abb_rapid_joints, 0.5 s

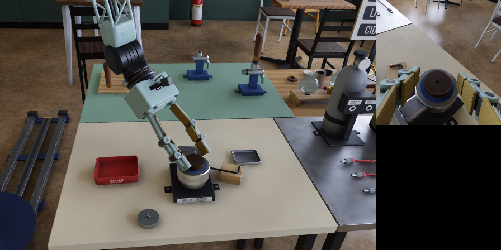R joints 11 51 118 -139 42 -9, 862 -316 889, 54 -55 -64, -72 -70 0, 78. Torso joints 157. Base. Camera 726 -1061 1484, 13 82 -55, 99 -12 5
MoveAbsJ [11.3,50.9,118.5,-139.3,41.8,-8.8], vmax, fine, tool0;
g_MoveTo 77.8;
Set_torso [156.9];
Set_base [0.0,0.0,0.0];

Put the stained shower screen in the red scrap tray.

MoveAbsJ [11.5,50.9,118.5,-139.6,41.7,-8.7], vmax, fine, tool0;
g_MoveTo 46.8;
